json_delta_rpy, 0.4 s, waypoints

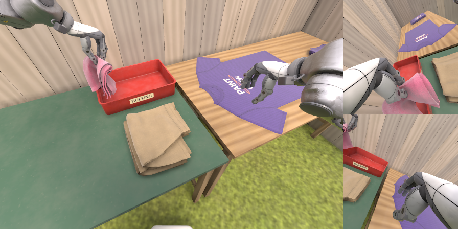R 538 -261 281, 13 13 -98, 97 19 15, 48, tips 13 19 135, 24 83 136, 6 83 135, -11 83 132. L 712 277 301, 0 0 -100, -75 66 0, 8, tips 15 -31 135, 26 -54 136, 10 -56 138, -12 -54 133. Base. Head 0 49. Camera 136 -3 634, 65 0 -76, 0 -100 0

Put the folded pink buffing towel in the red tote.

{"right": {"position": {"x": -0.6, "y": 1.2, "z": 0.6}, "rotation": {"roll": -0.1, "pitch": -0.1, "yaw": 0.0}, "thumb": {"thumb_x": 0.3, "thumb_y": -0.2, "thumb_z": 0.0}, "index": {"index_x": 0.0, "index_y": -0.3, "index_z": 0.0}, "ring": {"ring_x": 0.0, "ring_y": 0.1, "ring_z": 0.0}}, "left": {"position": {"x": -0.7, "y": 0.7, "z": 0.5}, "rotation": {"roll": -0.3, "pitch": 0.1, "yaw": -0.2}, "grip": 0.00, "thumb": {"thumb_x": 4.8, "thumb_y": -39.9, "thumb_z": -16.0}, "index": {"index_x": -6.2, "index_y": 20.2, "index_z": -10.1}, "middle": {"middle_x": -4.1, "middle_y": 14.6, "middle_z": -8.3}, "ring": {"ring_x": 0.2, "ring_y": 2.8, "ring_z": -1.2}}, "base": {"forward": 10.6, "left": -18.0, "turn_left": -1.2}}
